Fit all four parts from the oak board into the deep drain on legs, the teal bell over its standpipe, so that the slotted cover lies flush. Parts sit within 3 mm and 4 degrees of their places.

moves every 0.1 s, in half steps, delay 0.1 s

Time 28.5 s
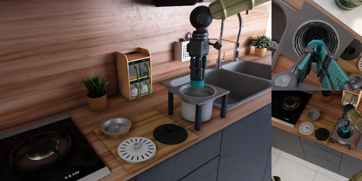C523 R562573465500600500432500426013e672477433

R499500498
R500500500
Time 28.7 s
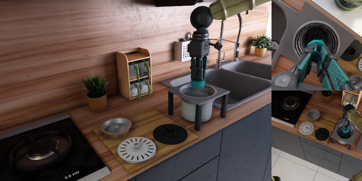C523 R562573465500600500432500426013e672477433

hold
hold
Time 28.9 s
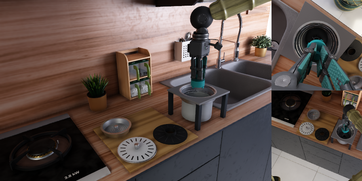C523 R562573466500600500432500426013e672477433

R501518497
R502540499500502500500
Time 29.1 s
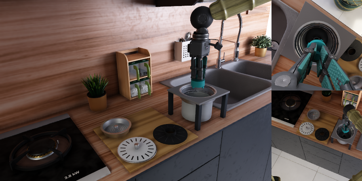C523 R562574465500600500432500426013e671478433

R500564500500504500500e489520513
R500576500500504500500e487526517
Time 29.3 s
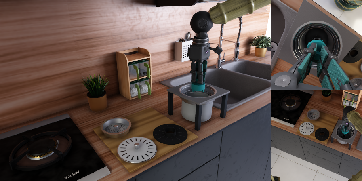C523 R562580466500600500431500427013e670479434

R500582500500504500500e482528517
R500578500e481526515
